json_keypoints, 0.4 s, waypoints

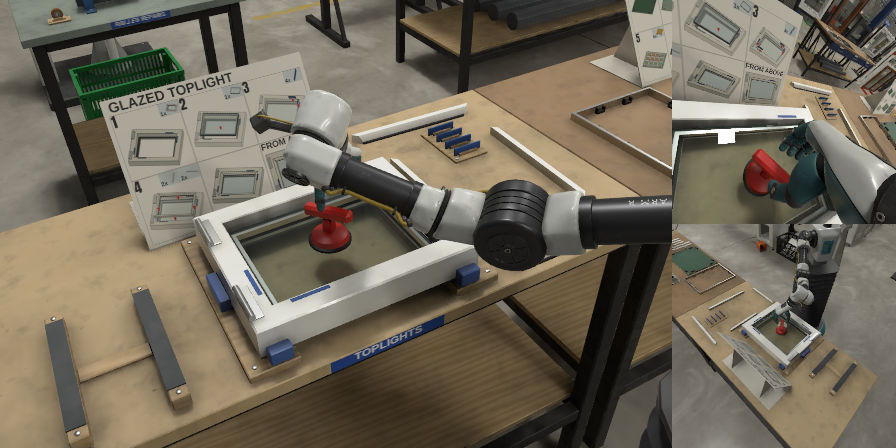R 595 -512 1040, 9 5 -99, -15 -99 -7, 45, tips 16 16 124, 21 77 125, 4 77 125, -12 78 122, -28 80 110. Base. Camera 483 412 1697, 8 -78 -61, -100 -6 -6
{"arm": {"points": [584.9, -518.7, 1159.0, 600.4, -480.0, 1041.8, 590.4, -544.6, 1037.5], "thumb": [15.5, 16.4, 123.9], "index": [21.2, 76.8, 125.3], "middle": [3.8, 76.9, 124.8], "ring": [-12.3, 77.7, 121.7], "little": [-28.0, 79.5, 109.5]}, "base": [0.0, 0.0, 0.000]}

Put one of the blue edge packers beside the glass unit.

{"arm": {"points": [585.0, -518.5, 1158.8, 601.9, -471.2, 1042.2, 589.2, -553.0, 1036.7], "thumb": [15.3, -9.5, 123.8], "index": [15.9, 103.0, 124.5], "middle": [5.8, 43.3, 84.4], "ring": [-10.3, 42.6, 89.3], "little": [-21.8, 44.4, 91.5]}}
